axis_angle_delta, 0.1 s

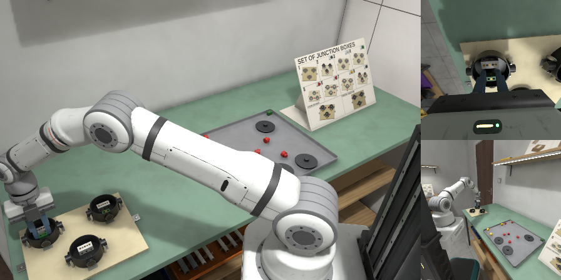R 727 -92 42, -8 10 -99, -78 -63 0, 21. Base. Camera 189 457 824, 9 -79 -60, -99 -12 0

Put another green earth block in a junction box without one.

position: 0.0 0.0 -0.8; gripper: 0.0
